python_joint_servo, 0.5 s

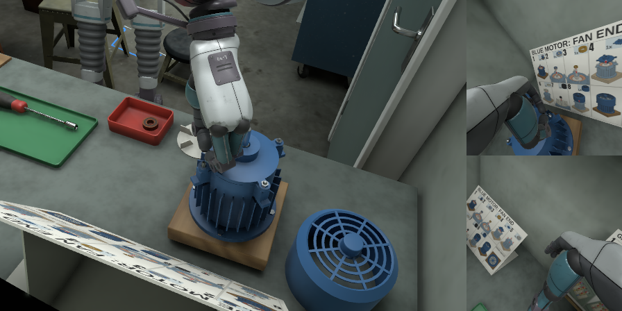R joints 84 37 -62 116 47 -97 64, 682 -70 364, 0 0 -100, 100 0 0, 119, tips 21 -14 152, 30 130 154, 6 130 155. L joints 73 57 -68 108 38 -83 79, 714 332 195, -1 -1 -100, -87 -50 1, 0, tips 25 -45 133, 28 -70 135, 9 -56 80. Torso joints 539. Base. Camera 1102 328 621, -68 6 -73, -4 99 12
right.servo_j([1.462, 0.650, -1.074, 2.016, 0.816, -1.692, 1.117])
right.gripper.move(0.119)
right.move_thumb(0.021, -0.014, 0.152)
right.move_index(0.030, 0.130, 0.154)
right.move_middle(0.006, 0.130, 0.155)
left.servo_j([1.278, 1.003, -1.183, 1.891, 0.667, -1.456, 1.378])
left.gripper.move(0.000)
left.move_thumb(0.025, -0.045, 0.133)
left.move_index(0.028, -0.070, 0.135)
left.move_middle(0.009, -0.056, 0.080)
torso.move(0.539)
base.move(0.000, 0.000, 0.000)

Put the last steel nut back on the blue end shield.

right.servo_j([1.461, 0.651, -1.074, 2.015, 0.817, -1.691, 1.116])
left.servo_j([1.278, 0.989, -1.186, 1.882, 0.655, -1.461, 1.381])
left.move_thumb(0.025, -0.049, 0.132)
left.move_index(0.028, -0.067, 0.134)
